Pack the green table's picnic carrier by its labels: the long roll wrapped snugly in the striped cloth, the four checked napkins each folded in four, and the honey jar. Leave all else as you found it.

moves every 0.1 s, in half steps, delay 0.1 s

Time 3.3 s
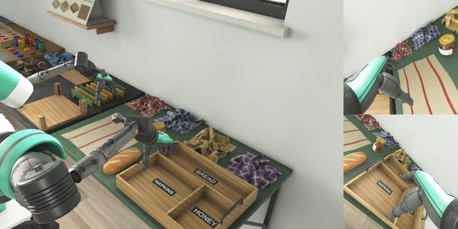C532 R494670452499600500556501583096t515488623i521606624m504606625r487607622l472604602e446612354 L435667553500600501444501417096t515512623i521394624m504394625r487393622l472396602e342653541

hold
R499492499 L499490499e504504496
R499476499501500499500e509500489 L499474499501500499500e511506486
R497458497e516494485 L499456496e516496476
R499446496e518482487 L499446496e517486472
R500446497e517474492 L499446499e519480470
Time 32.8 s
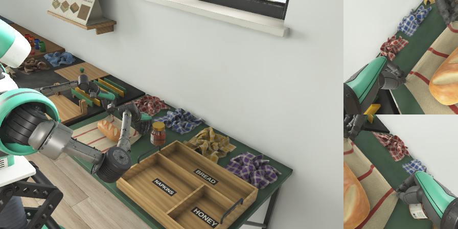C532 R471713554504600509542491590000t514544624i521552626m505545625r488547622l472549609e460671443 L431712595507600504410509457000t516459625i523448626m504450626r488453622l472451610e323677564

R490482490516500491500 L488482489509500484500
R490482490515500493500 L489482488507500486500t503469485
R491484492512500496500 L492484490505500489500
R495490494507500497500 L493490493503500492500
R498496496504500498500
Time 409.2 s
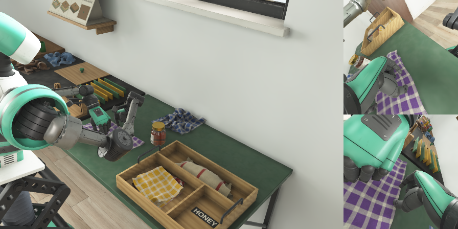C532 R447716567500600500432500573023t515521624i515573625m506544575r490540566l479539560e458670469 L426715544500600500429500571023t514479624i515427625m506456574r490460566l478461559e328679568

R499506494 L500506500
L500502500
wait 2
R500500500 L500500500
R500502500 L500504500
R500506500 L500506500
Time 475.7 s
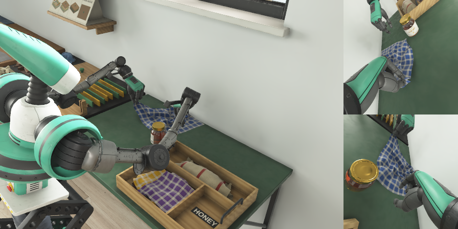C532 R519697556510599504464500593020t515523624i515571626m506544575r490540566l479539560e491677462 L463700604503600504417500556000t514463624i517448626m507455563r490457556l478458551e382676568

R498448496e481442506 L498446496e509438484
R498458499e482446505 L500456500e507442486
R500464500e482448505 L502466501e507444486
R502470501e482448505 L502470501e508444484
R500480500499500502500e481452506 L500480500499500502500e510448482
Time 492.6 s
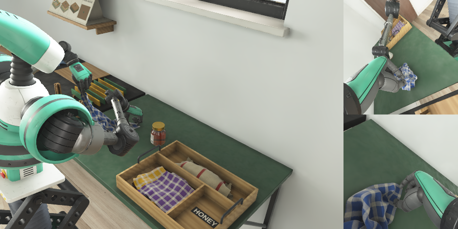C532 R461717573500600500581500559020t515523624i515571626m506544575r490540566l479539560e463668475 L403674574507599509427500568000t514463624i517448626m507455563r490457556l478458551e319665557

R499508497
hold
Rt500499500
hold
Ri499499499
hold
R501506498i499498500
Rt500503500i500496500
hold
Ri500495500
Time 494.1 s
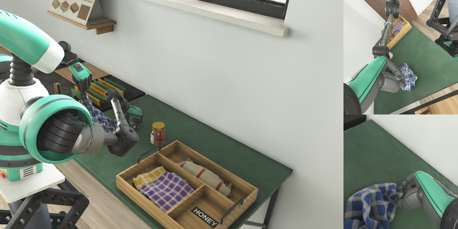C532 R461717573500600501581499559013t515526624i515565625m507544575r490540566l479539560e463668475 L403674574507599509427500568000t514463624i517448626m507455563r490457556l478458551e319665557

Rt501503501i501494500
Rt500503501i501494500
Rt500504500i501494500
Rt500506500i501494500
Rt500506500i500494500
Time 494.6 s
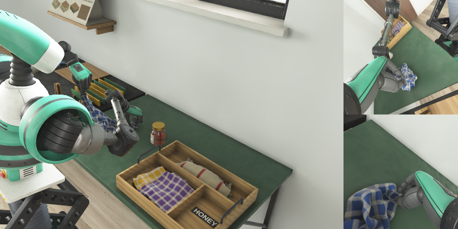C532 R461717573500600501581499559006t515530625i516558626m506544575r490540566l479539560e463668475 L403674574507599509427500568000t514463624i517448626m507455563r490457556l478458551e319665557

Rt500506500i500494500
Rt500506500i501493499
R501506498t500507499i501494498
Rt501504499i501496499
Rt501511496i502490496m500500498r500500499l500500499
Rt502517494i503483494m500500497r500500497l501500497
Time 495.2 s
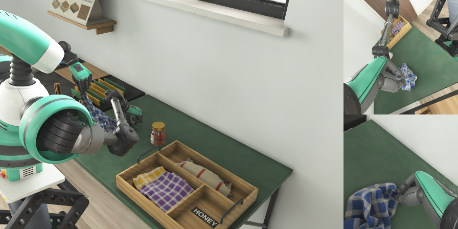C532 R461717573500600501581500559000t515535625i517552626m506544575r490540566l479539560e463668475 L403674574507599509427500568000t514463624i517448626m507455563r490457556l478458551e319665557

Rt502520493i503481492
Rm500500497r500500497
Rm500500497r500500497l501500497
R500506500t503520493i503482492m500500497
Rm500500497r500500497
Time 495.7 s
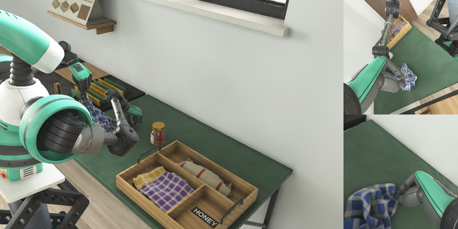C532 R461717573500600501581500559000t514536625i517550625m506544571r490540563l479539557e463668475 L403674574507599509427500568000t514463624i517448626m507455563r490457556l478458551e319665557

Rm500500497r500500497l500500498
R503506499m500500497l500500498
Rm500500497r500501497
Rm500500497l500501499
Rl500501499
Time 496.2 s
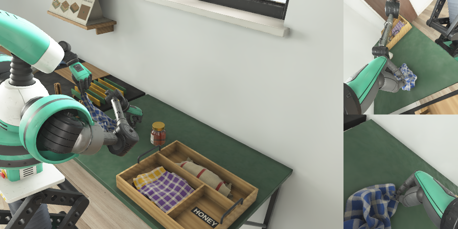C532 R461717573500600500581500559000t513536625i517550625m507544566r490540558l479539553e463668475 L403674574507599509427500568000t514463624i517448626m507455563r490457556l478458551e319665557

Rm500501498r499501499
Rr499501499l500501499
hold
R503508499r500501499l500501499
Rr500502499
R503506499
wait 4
R500486500e511488502
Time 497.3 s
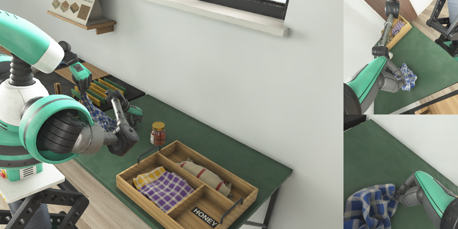C532 R461717573500600500581500559000t513536625i517550625m507545563r490543556l478541551e463668475 L403674574507599509427500568000t514463624i517448626m507455563r490457556l478458551e319665557

R500470500e520476506
R502460501e524468507
R501462498e522468507
R500472500
hold
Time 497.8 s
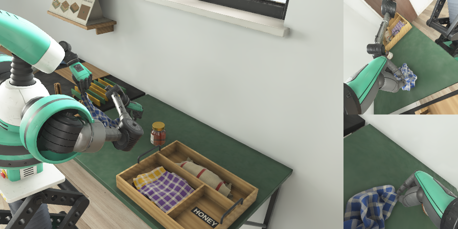C532 R461710573500600500581500559000t513536625i517550625m507545563r490543556l478541551e467662476 L403674575507599508427500568000t514463624i517448626m507455563r490457556l478458551e319665557

hold
R500500500
R500498500
R501484498 L501496503499500502500
R504468498500498500500 L499490509
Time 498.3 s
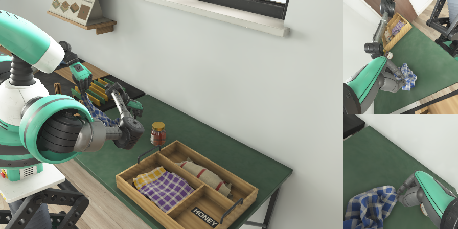C532 R461709573500600500581500559000t513536625i517550625m507545563r490543556l478541551e468662476 L403674575507599508427500568000t514463624i517448626m507455563r490457556l478458551e319665557

R510450500500496500500 L499484516496500502500
R515436503499496502500 L499480523496500502500e505474518
R515428506499496502500 L499476530496500502500e500462522
R515428510500496500500 L496476534496500502500e505468521
R515430513500496500500 L498476535496500502500e515478520
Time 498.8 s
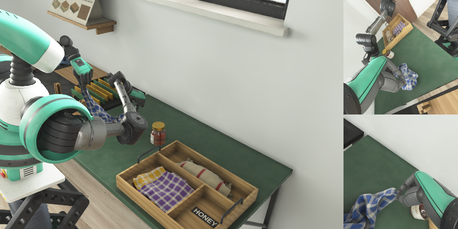C532 R464695574500600500579500561000t513536625i517550625m507545563r490543556l478541551e471656477 L403670579505600506427500568000t514463624i517448626m507455563r490457556l478458551e321660561

R515430517500496500500 L499476538498500503500e515474520
R515432520500494500500e503452517 L496476541498500503500e513466521
R516432523500494500500e508438517 L497474544e511464520
R518434527500494500500e505430518 L496474545499500502500e515466520
R520436531500494500500e499426519 L496476548498500503500e521470519
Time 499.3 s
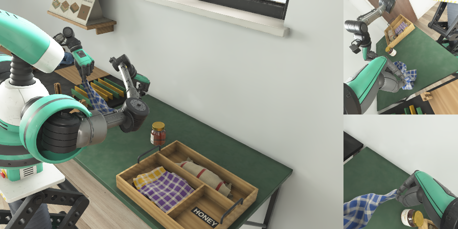C532 R469676579500600500576500565000t513536625i517550625m507545563r490543556l478541551e472645481 L402663591502600503427500568000t514463624i517448626m507455563r490457556l478458551e324652566

R522436535500492500500e489426519 L497476551e524470519
R525440534500494500500e479430520 L497478551497500501500e525470517
R524440536500494500500e469432520 L497476554497500501500e530470516
R524444536500494500500e460438523 L497478551e533470515
R520454531e457452521 L498482542501500503500e527470511
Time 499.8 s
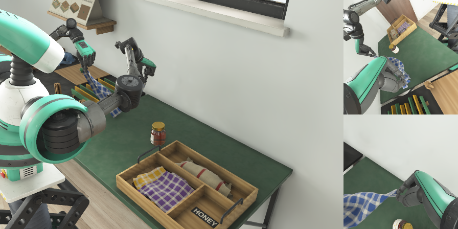C532 R474661588500600499572501569000t513536625i517550625m507545563r490543556l478541551e468625487 L401657603501600500427501568000t514463624i517448626m507455563r490457556l478458551e331644571

R516466523503498499500e462466517 L497486532e516474508
R509482511 L499492516e507484505
L499496504
L500498500500498500500
R500498500
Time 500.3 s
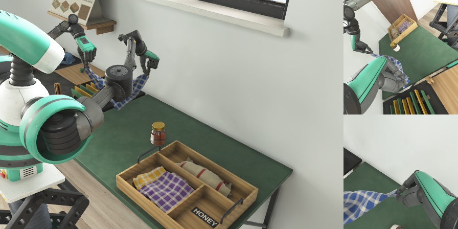C532 R478654593500600500570500571000t513536625i517550625m507545563r490543556l478541551e460618490 L401654610500600500427500568000t514463624i517448626m507455563r490457556l478458551e335639574

L499500497500500500500
hold
hold
R501500498
hold
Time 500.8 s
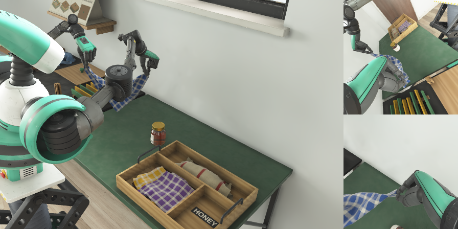C532 R478654593500600500570500571000t513536625i517550625m507545563r490543556l478541551e460618490 L401654610500600500427500568000t514463624i517448626m507455563r490457556l478458551e335639573

hold
hold
hold
hold
hold
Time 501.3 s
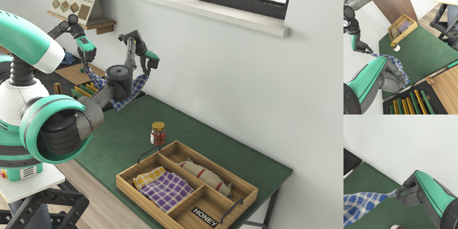C532 R478654593500600500571500571000t513536625i517550625m507545563r490543556l478541551e460618490 L401654610500600500427500568000t514463624i517448626m507455563r490457556l478458551e335639573

hold
hold
hold
hold
hold
hold
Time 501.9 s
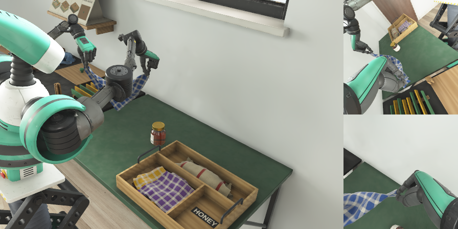C532 R478654593500600500571500571000t513536625i517550625m507545563r490543556l478541551e460618490 L401654610500600500427500568000t514463624i517448626m507455563r490457556l478458551e335639573

hold
hold
hold
R500508490 L493506493
R499516480 L485516483
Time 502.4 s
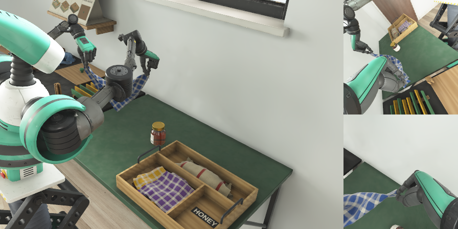C532 R478654593500600500571500571000t513536625i517550625m507545563r490543556l478541551e460618490 L401654610500600500427500568000t514463624i517448626m507455563r490457556l478458551e335639573

R500524464 L479522467501500498500
R497524452500498500500e569506455 L475524454
R494524441 L479522445
R492520437 L486520439
R491522438 L488520439501500498500
